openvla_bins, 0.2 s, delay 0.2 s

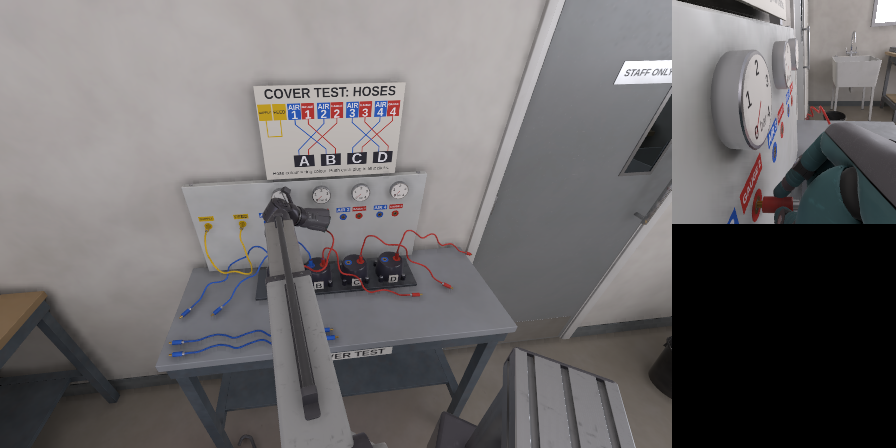R -51 -14 1093, 9 21 97, 100 -5 -8, 0, tips 7 41 120, 17 59 122, 7 33 70, -8 29 64, -17 29 64. Base. Head -64 35. Camera 1696, 0 -82 -58

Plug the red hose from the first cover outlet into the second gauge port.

127 128 129 128 128 128 0 128 128 128 128 128 128 128 128 128 128 128 128 128 128 128 128 128 128 128 128
